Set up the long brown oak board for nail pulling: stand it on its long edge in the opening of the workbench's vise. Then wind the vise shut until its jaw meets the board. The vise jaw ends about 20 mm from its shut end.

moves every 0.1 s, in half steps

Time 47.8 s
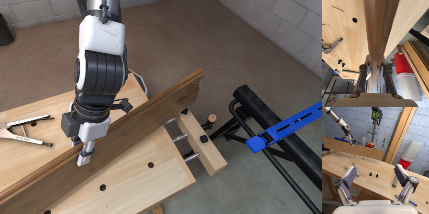C554 R307561354569507428431475432096e273504453 L461608290468590471567500426020e481513372

L574488526499464502500
L574488526500464500500
L571488527502464501500
L571488527502464501500
L572488525500464500500
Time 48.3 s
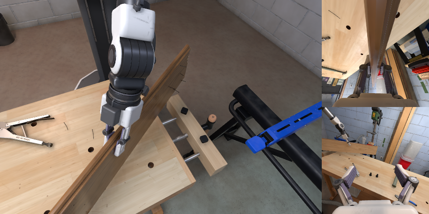C554 R307561354569507428431475432096e273504453 L479608295479590462588501453020e492506376

L572488525500464500500
L572488525500464500500
L571490527500464500500
L569488526500464500500
L569488526500464500500
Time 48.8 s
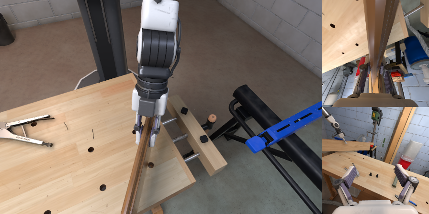C554 R307561354569507428431475432096e273504453 L498608301493591458599501486020e503503380

L571488527500462500500
L570488529498462499500
L572488530498462499500
L571488531500464500500
L567490532503464499500
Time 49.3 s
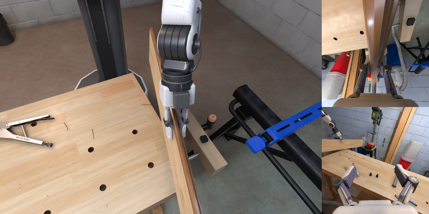C554 R307561354569507428431474432096e273504453 L516609306507591458598501520020e514503385

L563492530503466499500
L552502525503470499500
L539512520501478498500
L519528511499488497500
L501536507500494500500
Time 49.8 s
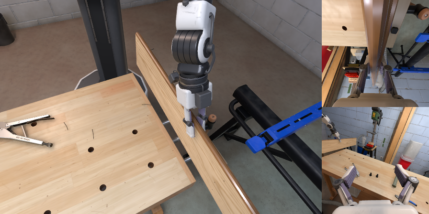C554 R307561354568508428431474432096e273504453 L529614310518591462590501544020e519507386

L489536504
L484530502
L485520500
L485512500
L489506506
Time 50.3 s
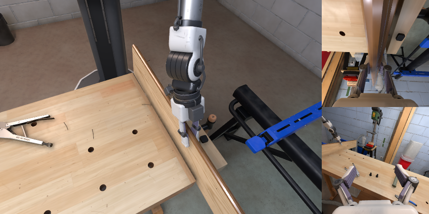C554 R307561354568508427431475432096e273504453 L526624308518591463589501545020e515514380

L490502507
L496496505
L498494505
hold
hold
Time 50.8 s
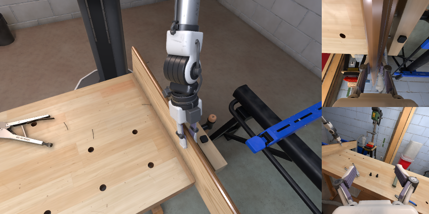C554 R307561354568507428431474432096e273504453 L525626308518591462590501544020e513515379

hold
L497494507
hold
hold
L499502506501500498536
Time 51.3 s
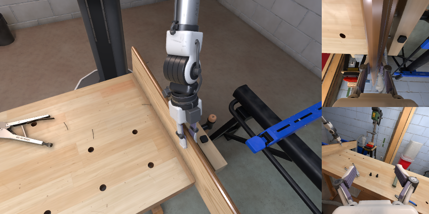C554 R307561354568507428431474432096e273504453 L525626308518591463590501544020e513515379

hold
hold
hold
hold
L500500504
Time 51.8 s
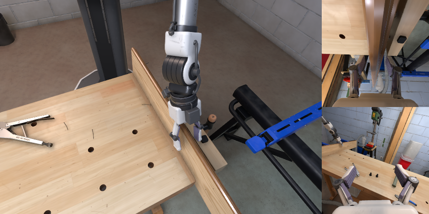C554 R307561354568507428431475432096e273504453 L525626308519591463590500544056e513516379

hold
hold
L500492504
L500480504
L502460505
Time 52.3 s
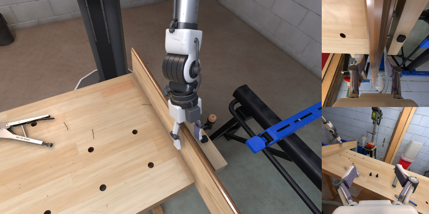C554 R307561354569507428431475432096e273504453 L525624308519591463590500545056e513515379

L504436506
L507428510499504502500
L513434510497510503500
L522456514495518507500
L530478516492526508500
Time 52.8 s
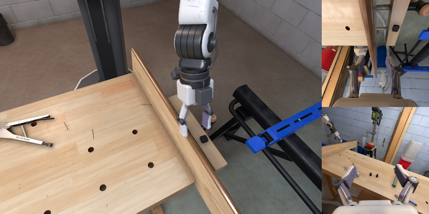C554 R306561354569507428431475432096e273504453 L529610310512590459593504536056e521505388

L536496518488532508500
L538502519484534506500
L533506519481534505500
L529508519478534501500
L522510519479528497500
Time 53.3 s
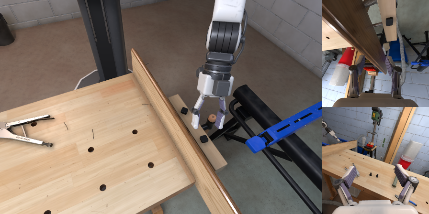C554 R307561354569507428431474432096e273504453 L537611314495583444599510506056e540510400

L515508515482520496500
L510508513486516498500
L506506511488514497500
L508506512488512497500
L510506511489510495500
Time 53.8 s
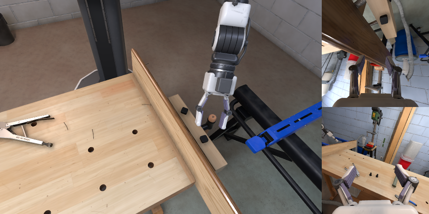C554 R307561354569507428431475432096e273504452 L540614316489576436599507492056e548516407

L508506512489510495500
L504504511491508496500
L502506510491508496500
L504506511491508496500
L505506513489510495460
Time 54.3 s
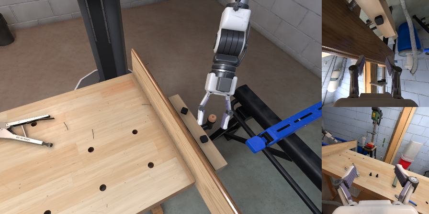C554 R307561354568507428431475432096e273504452 L542616318487571430599502483056e552520410

L507512518482514492460
L511520525474518484460
L516526529471518481460
L515526531470518478500
L511526535471518476500
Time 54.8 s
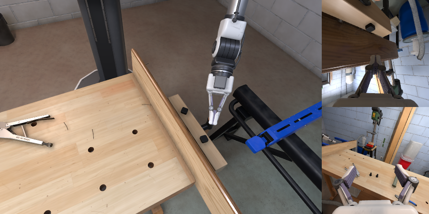C554 R307561354568507428431474432096e273504452 L545622324484555418594482470000e558529417

L509526539471518476500
L508524541473516477500
L507526543474516475500
L507524544475516473500
L507524549475516473500
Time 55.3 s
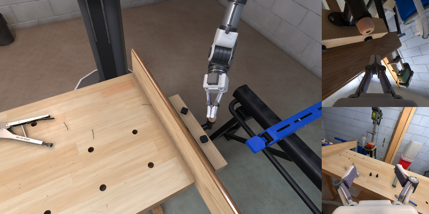C554 R307561354568507428431474432096e273504452 L547629334482538409581454464000e560538419

L506524551475516473500
L508526552475516472500
L509526548478516471500
L508526545479516469500
L510526542479514469500
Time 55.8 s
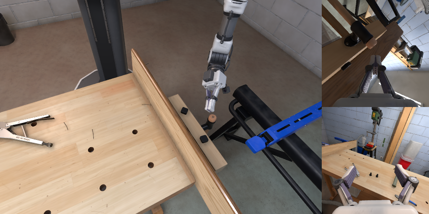C554 R307561354568507427431474432096e273504452 L550637347477525406560428466000e558545414

L510526537480512467500
L510526531480510467500
L509528528482510466500
L507530523482510466500
L505528519480510465500
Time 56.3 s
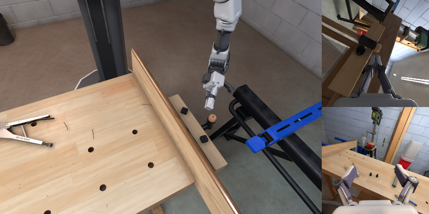C554 R307561354568507427431474432096e273504452 L552644354473516405532409475000e551558405

L499530517480508467500
L495534515481508468500
L493540510484506471500
L492546503486506476500
L490556493490502487500
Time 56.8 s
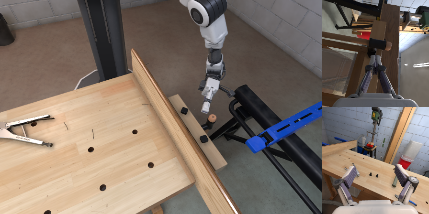C554 R307561354568507427431475432096e273504452 L551655356469509405507401488000e541575401

L490560487496500494500
L492548488
L495532491500498500500
L498516495
hold
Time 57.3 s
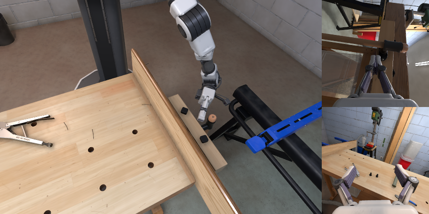C554 R307561354568507428431474432096e273504452 L550665353469508405505401490000e532590402

hold
hold
hold
hold
L501500498
hold
